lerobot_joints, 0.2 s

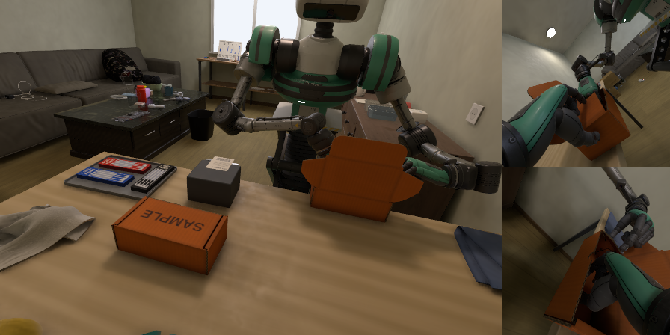R joints 50 14 -63 101 47 -66 -28, 427 133 17, 26 2 -97, -2 100 2, 18, tips 13 25 123, 14 73 125, 6 43 73, -10 41 64, -22 40 58. L joints 15 36 7 90 115 -96 -87, 426 240 78, 9 -67 -74, 7 75 -66, 44, tips 15 -7 124, 15 -88 126, 6 -44 74, -10 -40 66, -21 -39 60. Torso joints 213. Base. Camera 1093 17 412, -86 -19 -46, -26 96 8
{"right_j1.pos": 50.0, "right_j2.pos": 13.9, "right_j3.pos": -62.7, "right_j4.pos": 100.9, "right_j5.pos": 46.6, "right_j6.pos": -65.6, "right_j7.pos": -28.0, "right_grip.pos": 19, "right_thumb_x.pos": 12.7, "right_thumb_y.pos": 24.9, "right_thumb_z.pos": 122.9, "right_index_x.pos": 14.1, "right_index_y.pos": 73.4, "right_index_z.pos": 124.8, "right_middle_x.pos": 6.4, "right_middle_y.pos": 43.3, "right_middle_z.pos": 72.6, "right_ring_x.pos": -10.1, "right_ring_y.pos": 40.7, "right_ring_z.pos": 64.4, "right_little_x.pos": -21.7, "right_little_y.pos": 39.6, "right_little_z.pos": 58.0, "left_j1.pos": 15.1, "left_j2.pos": 36.4, "left_j3.pos": 7.3, "left_j4.pos": 90.2, "left_j5.pos": 115.4, "left_j6.pos": -96.1, "left_j7.pos": -87.4, "left_grip.pos": 46, "left_thumb_x.pos": 15.2, "left_thumb_y.pos": -7.0, "left_thumb_z.pos": 124.5, "left_index_x.pos": 14.8, "left_index_y.pos": -87.7, "left_index_z.pos": 125.6, "left_middle_x.pos": 6.1, "left_middle_y.pos": -43.9, "left_middle_z.pos": 74.1, "left_ring_x.pos": -9.8, "left_ring_y.pos": -40.2, "left_ring_z.pos": 66.1, "left_little_x.pos": -21.0, "left_little_y.pos": -39.5, "left_little_z.pos": 59.8, "t1.pos": 212.7, "forward.pos": 0.0, "left.pos": 0.0, "turn_left.pos": 0.0}

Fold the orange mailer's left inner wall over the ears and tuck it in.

{"right_j1.pos": 49.8, "right_j2.pos": 13.8, "right_j3.pos": -63.2, "right_j4.pos": 99.6, "right_j5.pos": 46.6, "right_j6.pos": -65.7, "right_j7.pos": -28.4, "right_grip.pos": 26, "right_thumb_x.pos": 14.6, "right_thumb_y.pos": 19.2, "right_thumb_z.pos": 124.0, "right_index_x.pos": 15.0, "right_index_y.pos": 74.7, "right_index_z.pos": 125.5, "right_middle_x.pos": 6.4, "right_middle_y.pos": 43.5, "right_middle_z.pos": 72.9, "right_ring_x.pos": -10.1, "right_ring_y.pos": 40.7, "right_ring_z.pos": 64.6, "right_little_x.pos": -21.3, "right_little_y.pos": 39.6, "right_little_z.pos": 58.0, "left_j1.pos": 15.3, "left_j2.pos": 36.4, "left_j3.pos": 7.2, "left_j4.pos": 89.8, "left_j5.pos": 115.3, "left_j6.pos": -96.2, "left_j7.pos": -87.4, "left_grip.pos": 46, "left_thumb_x.pos": 15.5, "left_thumb_y.pos": -6.9, "left_thumb_z.pos": 124.4, "left_index_x.pos": 15.1, "left_index_y.pos": -87.2, "left_index_z.pos": 125.7, "left_middle_x.pos": 6.3, "left_middle_y.pos": -43.5, "left_middle_z.pos": 74.8, "left_ring_x.pos": -9.6, "left_ring_y.pos": -40.1, "left_ring_z.pos": 66.1, "left_little_x.pos": -20.8, "left_little_y.pos": -39.5, "left_little_z.pos": 59.9, "t1.pos": 212.1, "forward.pos": 0.0, "left.pos": 0.0, "turn_left.pos": 0.0}
